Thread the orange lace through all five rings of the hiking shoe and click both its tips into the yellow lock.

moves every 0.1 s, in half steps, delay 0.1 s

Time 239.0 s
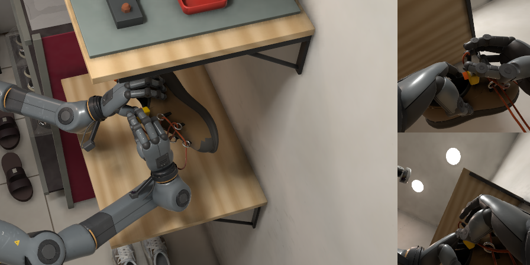C554 R478809480448463577515407465024t517527623i525567625m506567625r487540567e431835408 L491816499598519507482598491057t512493623i526423624m506418624r484414621e365852537

hold
R498500499
R499500497
R500500493
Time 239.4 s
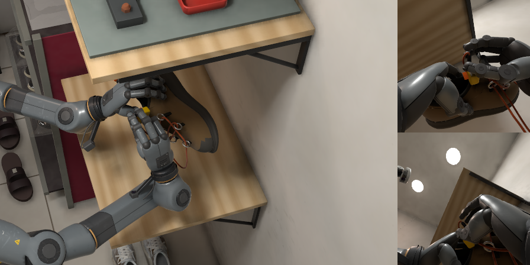C554 R478809481448463577515407465024t517527623i525567625m506567625r487540567e431835408 L491816499598519507482598491057t512493623i526423624m506418624r484414621e365852537

R500502488
R503504478
R504508472499500502500
R504512464498500506500 L498496499
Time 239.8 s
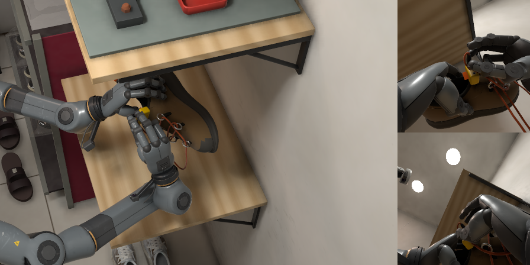C554 R479810477448463577515407465024t517527623i525567625m506567625r487540567e431836405 L491816499598519507482598491057t512493623i526423624m506418624r484414621e365852537

R503516459498502511500
R500520457493504517500 L499494497499502497500
R494522458492506523500 L499492497499504497500
R491524458491506528500 L498492499501504498500
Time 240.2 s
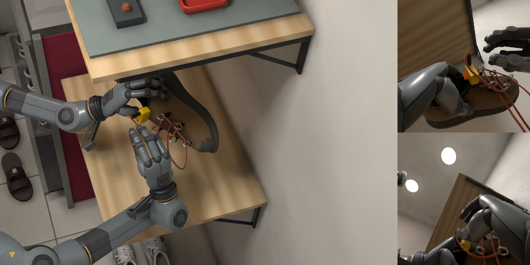C554 R480814469453461579523408469024t517527623i525567625m506567625r487540567e426840394 L492816499598518506482598491057t512493623i526423624m506418624r484414621e365852537

R488526461489506531500 L498492499501504498500
R485526461488506533500 L500492500499504497500
R485526461488508533500 L501492498499504497500
R486524460488508533500 L499492497500504500500
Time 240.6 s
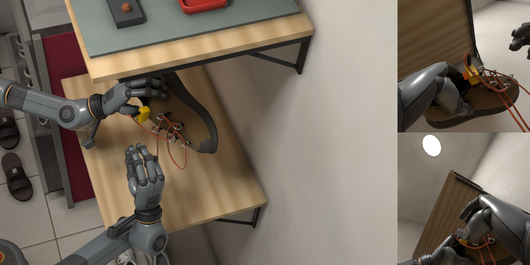C554 R478820460467459585543413474024t517527623i525567625m506567625r487540567e414844379 L492815499598518503482598492057t512493623i526423624m506418624r484414621e366850539

R485524461488506533500 L499492497500504500500
R487526465490506534500 L500490500499504497500
R488528471490508534500 L500490500499504497500
R493528478488508533500 L500492500501506498500
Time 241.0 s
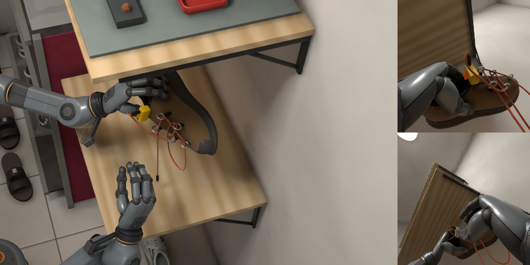C554 R476825452483460590563425479024t517527623i525567625m506567625r487540567e401844366 L492813498598518500482598493057t512493623i526423624m506418624r484414621e367849540

R497530486488508533500 L501492498
R501532496488506533500 L501492498499504497500
R503534502488506533500 L499492497498506499500
R504536508488508533500 L501490498500506500500
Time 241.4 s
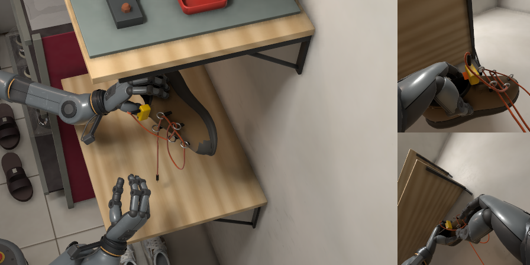C554 R476832450497466594579441481024t517527623i525567625m506567625r487540567e392843360 L493812498598518496482598494057t512493623i526423624m506418624r484414621e367848542

R505536511486508532500 L500490500499506497500
R505536511485506533500 L500490500499506497500
R507536512487506534500 L499492497
R507536512488508533500 L499490497501504498500
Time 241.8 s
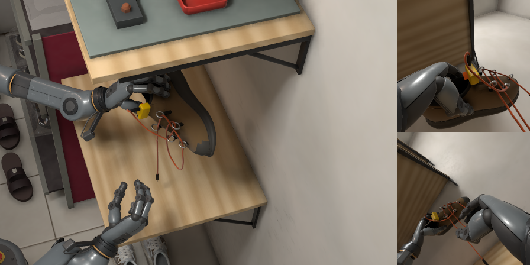C554 R479841452510476597590461481024t517527623i525567625m506567625r487540567e385845359 L494811498598517492482598495057t512493623i526423624m506418624r484414621e368846544

R507534512488508533500 L501490498501506498500
R506534513486506532500 L501490498499506497500
R506532516487506530500 L501492498498506499500
R508532517489506528500 L501492498
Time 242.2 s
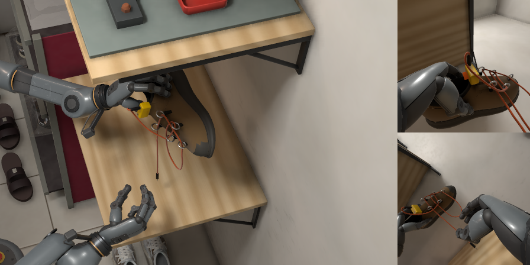C554 R481849455520489597596482478024t517527623i525567625m506567625r487540567e374853367 L494810497598517488482598496057t512493623i526423624m506418624r484414621e370844547

R509530523491504525500 L500492500501504498500
R512530529492504519500
R513530535494502513500 L499494502498502499500
R513528542496502507500
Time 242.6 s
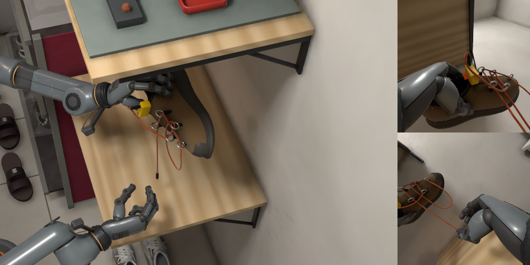C554 R484857460525498597597498475024t517527623i525567625m506567625r487540567e367862385 L494809497597517486482598497057t512493623i526423624m506418624r484414621e370843548

R514526545
R511522541
R509516534500500500500 L498496499
R503512524
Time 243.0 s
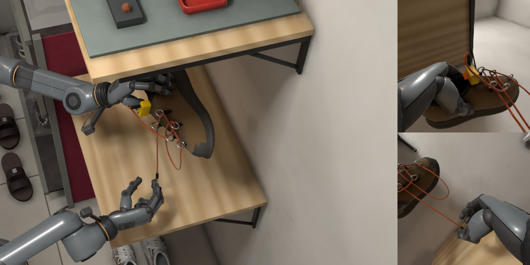C554 R487863469525500597597500475024t517527623i525567625m506567625r487540567e370864394 L495809497597517485482598496057t512493623i526423624m506418624r484414621e370843548

R503506514
R501504506
R499500502
hold
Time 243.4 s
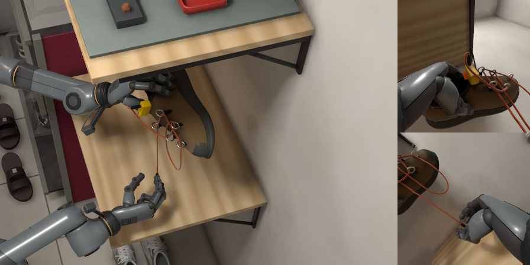C554 R488865472525500597597500475024t517527623i525567625m506567625r487540567e371864396 L495809497597517485482598496057t512493623i526423624m506418624r484414621e370843548

hold
hold
R502502501t500501500i500498500m500498500
R507504504t500502500m500499500
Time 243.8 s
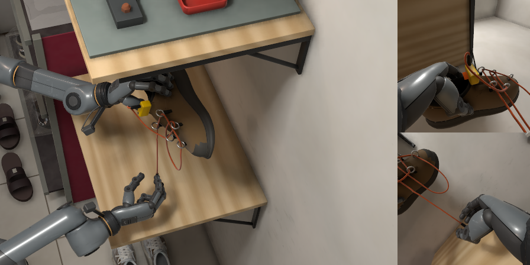C554 R488865472525500597597500475024t517527623i525567625m506567625r487540567e371864396 L495809497597517485482598496057t512493623i526423624m506418624r484414621e370843548

R512506508497500501500t501510498i500494499m500495499r500500498 Lt508446484
R514510512t500501500i500499500m500499500r500501500
R513510513t501508498i500495499m500495498r500500499
R512506515498500499500t499497501i500501500m500501500r500500501
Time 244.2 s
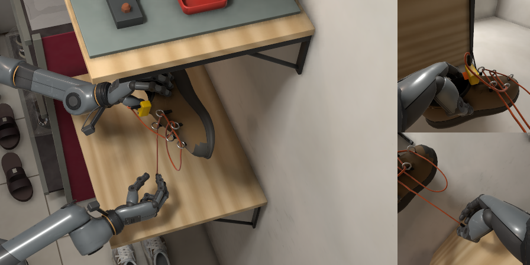C554 R491867474525501597597500475015t517532623i525563624m506564624r487540566e374865398 L495809497597517485482598496057t511493623i526423624m506418624r484414621e370843548

R506502513t500504499i500498499m500498499r500500499
R502500508t499496501i500502500m500502501r500500501
R499498504t500497501
Ri500502501r500500501
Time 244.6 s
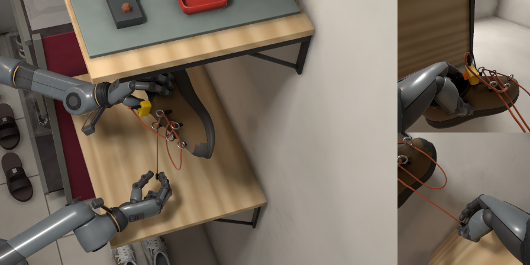C554 R492867476525502597597500475014t517532623i525563624m506563624r487540566e375865400 L495809497597517485482598496057t511493623i526423624m506418624r484414621e370843548

hold
hold
hold
R500500500t500502500i500499500
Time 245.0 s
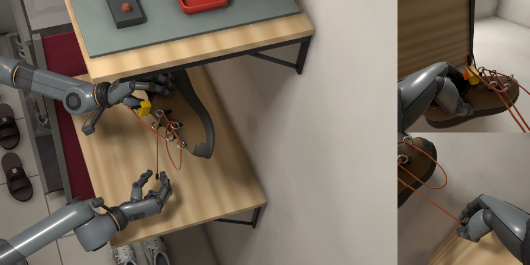C554 R492867476525502597597500475018t517529624i525564625m506564624r487540567e375865400 L495809497597517485482598496057t511493623i526423624m506418624r484414621e370843548

R502500501t500506500i500495500m500496500
hold
Rt500505500i500495500m500496500
R498500499t500505500i499495500m500496500
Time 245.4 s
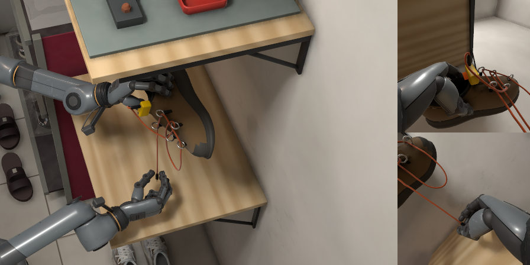C554 R493868477525502597597500475009t517535624i525560625m506560624r487540567e376865400 L495809497597517485482598496057t511493623i526423624m506418624r484414621e370843548

Rt500504500i500495500m500496500
Rt500505500i499494500m500495500
Rt500500499i499494500m500499500
Rt501509497i500495498m500497498r500500499
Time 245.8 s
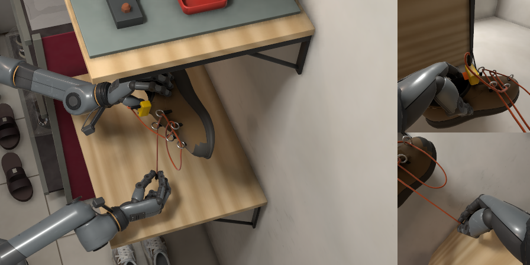C554 R493868477525502597597500475004t517536624i524556626m506557625r487540567e376865400 L495809497597517485482598496057t511493623i526423624m506418624r484414621e370843548

Rt502521493i499489496m500491496r500500497
Rt504531488i499485493m500486494
Rt504531487i499484493m500486494r500500497
R497496498m500486493r500500497
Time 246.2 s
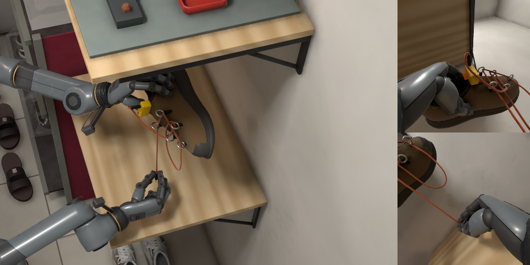C554 R493868477525502597597500475000t517539624i524555625m506556625r487540564e376865400 L495809497597517485482598496057t511493623i526423624m506418624r484414621e370843548

R493488493502500497500t504530486r500500497
R487476484504498493500r500500497 L496496499499498497500
R479464477505498489500r500500497 L493498500498496496500
R472452467508498484500 L492498502497494498500
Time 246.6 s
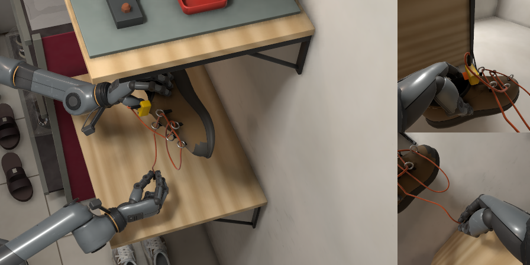C554 R490863474524498597597495476000t516539624i524555625m506556625r487540560e375864394 L494809497598516487483598495057t511493623i526423624m506418624r484414621e370843548

R464438457512498479500r500501497 L492498502497492498500
R460428452512496474500 L492498502497492498500
R460424452513496473500 L492498502498492496500
R464430457515496474500r500501499 L493498503498492496500
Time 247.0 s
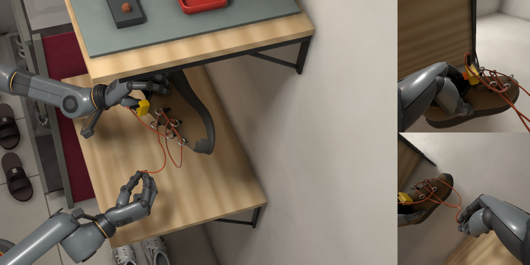C554 R482847464521486597595480477000t516539624i524555625m506556625r487541557e375858375 L493809498599515492484598492057t511493623i526423624m506418624r484414621e368846544

R469434467514496471500 L493498503497494498500
R477440480515496469500 L493498503497496498500
R484446492516494468500 L496498502497496498500
R490452501516494468500 L496498502499496497500
